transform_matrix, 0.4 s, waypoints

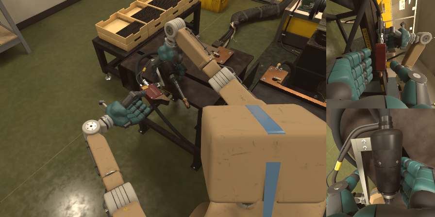R 695 -498 45, 16 9 -98, -58 -79 -17, 106, tips 0 -68 181, 43 64 184, 14 64 184, -14 64 184, -43 64 184. L 656 -253 62, -10 -99 -12, -14 -11 98, 55, tips 0 42 181, 43 -39 183, 14 -39 183, -14 -39 183, -43 -39 183. Camera 95 208 856, 43 -47 -77, -78 -63 -5
right matrix: 0.796 -0.584 0.159 0.695 -0.602 -0.793 0.095 -0.498 0.071 -0.171 -0.983 0.045; gripper: 0.106; thumb: 0.000 -0.068 0.181; index: 0.043 0.064 0.184; middle: 0.014 0.064 0.184; ring: -0.014 0.064 0.184; little: -0.043 0.064 0.184
left matrix: 0.985 -0.144 -0.095 0.656 -0.111 -0.109 -0.988 -0.253 0.132 0.984 -0.123 0.062; gripper: 0.055; thumb: 0.000 0.042 0.181; index: 0.043 -0.039 0.183; middle: 0.014 -0.039 0.183; ring: -0.014 -0.039 0.183; little: -0.043 -0.039 0.183

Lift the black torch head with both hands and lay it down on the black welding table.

right matrix: 0.769 -0.616 0.171 0.697 -0.636 -0.764 0.105 -0.499 0.065 -0.190 -0.980 0.047; gripper: 0.091; thumb: 0.000 -0.038 0.180; index: 0.043 0.053 0.184; middle: 0.014 0.053 0.184; ring: -0.014 0.053 0.184; little: -0.043 0.053 0.184
left matrix: 0.985 -0.151 -0.077 0.656 -0.095 -0.115 -0.989 -0.292 0.141 0.982 -0.128 0.058; gripper: 0.044; thumb: 0.000 0.031 0.178; index: 0.043 -0.034 0.182; middle: 0.014 -0.034 0.182; ring: -0.014 -0.034 0.182; little: -0.043 -0.034 0.182
